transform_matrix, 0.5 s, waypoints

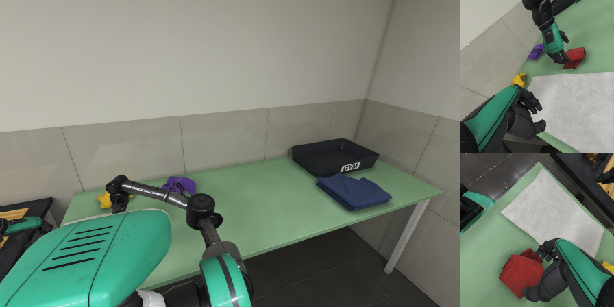R 552 36 94, 1 -53 -85, -1 85 -53, 71, tips 15 4 124, 21 90 125, 4 90 125, -13 90 122, -27 90 109. L 537 326 148, 6 -6 -100, -71 70 -9, 19, tips 15 -30 124, 21 -64 125, 4 -64 126, -13 -64 121, -28 -66 109. Base. Camera -192 -113 774, 84 -31 -45, -34 -94 1
right matrix: -1.000 -0.006 0.007 0.552 -0.009 0.846 -0.533 0.036 -0.003 -0.533 -0.846 0.094; gripper: 0.071; thumb: 0.015 0.004 0.124; index: 0.021 0.090 0.125; middle: 0.004 0.090 0.125; ring: -0.013 0.090 0.122; little: -0.027 0.090 0.109
left matrix: -0.704 -0.708 0.064 0.537 -0.710 0.701 -0.058 0.326 -0.004 -0.086 -0.996 0.148; gripper: 0.019; thumb: 0.015 -0.030 0.124; index: 0.021 -0.064 0.125; middle: 0.004 -0.064 0.126; ring: -0.013 -0.064 0.121; little: -0.028 -0.066 0.109
base: 0.000 0.000 0.000

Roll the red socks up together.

right matrix: -1.000 0.028 -0.004 0.552 0.028 0.977 -0.210 0.012 -0.002 -0.210 -0.978 0.127; ring: -0.012 0.089 0.122; little: -0.027 0.091 0.109
left matrix: -0.704 -0.708 0.065 0.536 -0.711 0.701 -0.057 0.325 -0.005 -0.086 -0.996 0.149; gripper: 0.020; thumb: 0.015 -0.029 0.124; index: 0.021 -0.063 0.125; middle: 0.004 -0.065 0.126
